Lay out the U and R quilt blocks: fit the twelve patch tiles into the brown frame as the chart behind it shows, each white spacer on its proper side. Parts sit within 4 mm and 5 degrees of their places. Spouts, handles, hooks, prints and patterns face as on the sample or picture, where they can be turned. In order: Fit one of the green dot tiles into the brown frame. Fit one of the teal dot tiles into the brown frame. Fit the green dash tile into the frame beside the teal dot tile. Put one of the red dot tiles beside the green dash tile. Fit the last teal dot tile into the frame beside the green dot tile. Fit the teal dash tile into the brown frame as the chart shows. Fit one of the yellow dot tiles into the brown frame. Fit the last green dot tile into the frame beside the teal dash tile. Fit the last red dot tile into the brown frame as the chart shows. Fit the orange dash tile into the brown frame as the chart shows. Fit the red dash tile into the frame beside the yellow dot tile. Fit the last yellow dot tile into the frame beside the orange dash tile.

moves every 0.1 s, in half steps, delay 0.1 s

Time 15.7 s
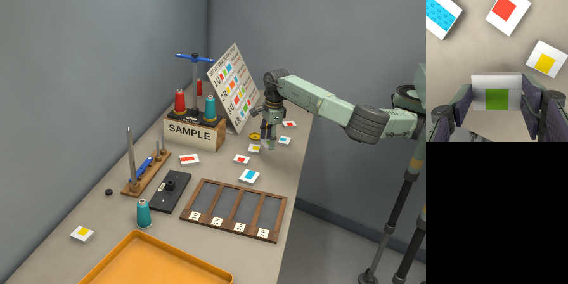C532 R559685553500600501469500595054e615623482

R464504400498446501500
R465504401498446501500
R463506401500446500500
R465508401500448500500
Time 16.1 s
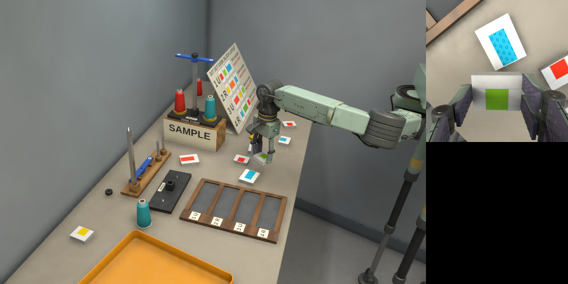C532 R551686531500600501434500575054e623623476

R464510400498446501500
R465514401498446501500e513512485
R467520410498450501500
R473526422498458501500
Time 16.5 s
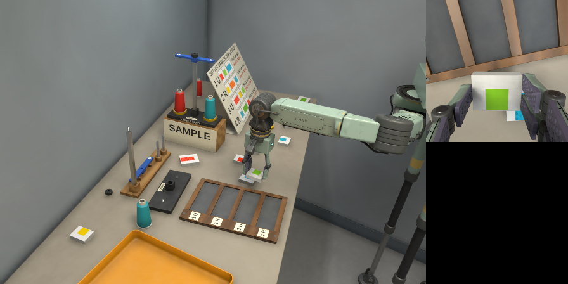C532 R544689510500600500410500543054e626625472

R483532455498474501500
R495534485500490500500
R500522500
R501508502
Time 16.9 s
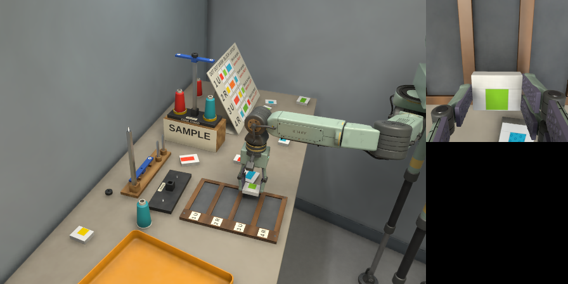C532 R541696504500600500405500532054e626628471

hold
hold
R500506500500498500500
R501512497
R501516497
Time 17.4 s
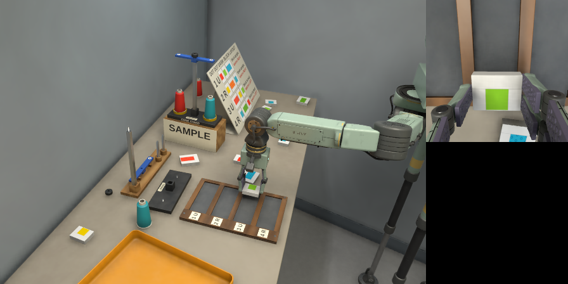C532 R542697504500600500405500531054e626629471

R500516500
R500512500
R500506500
R500506500
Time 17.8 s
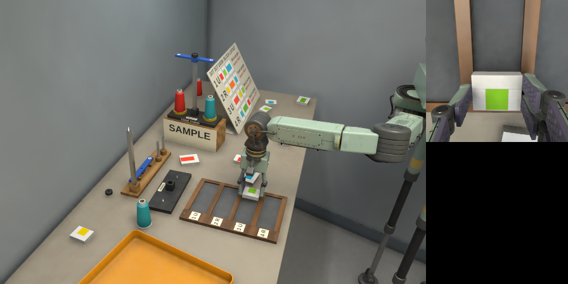C532 R542699504500600500405500531054e625630471

R501508502
R501506502
R501504502500500500510
R501502502500500500506
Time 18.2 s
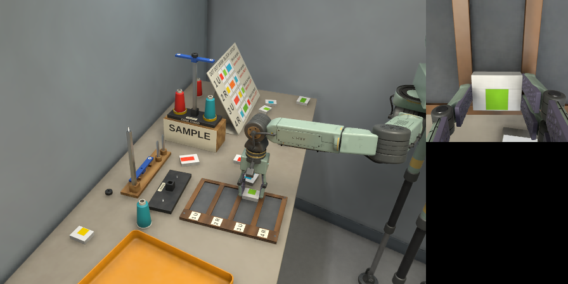C532 R542701504500600500405500531054e625630471

hold
hold
hold
hold
R500478500
